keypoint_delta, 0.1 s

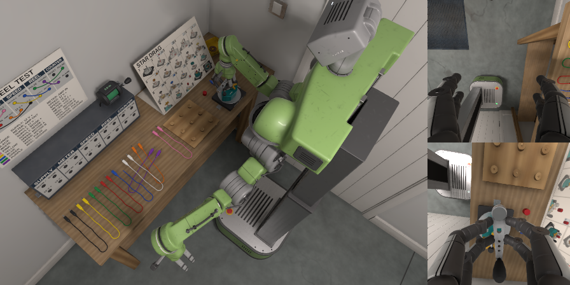R 97 1163 929, -2 100 -1, -88 -1 48, 17, tips 18 -15 147, 18 18 147, -18 15 146, -18 -14 146. L -94 1157 165, 0 100 1, -79 -1 62, 126, tips 18 74 147, 18 -74 147, -18 -74 147, -18 74 147. Base. Camera 1309, 4 88 47, 100 -4 0

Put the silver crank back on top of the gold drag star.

R529498528488501507516501497t500515494i500479491m500482493r500517493 L500500500
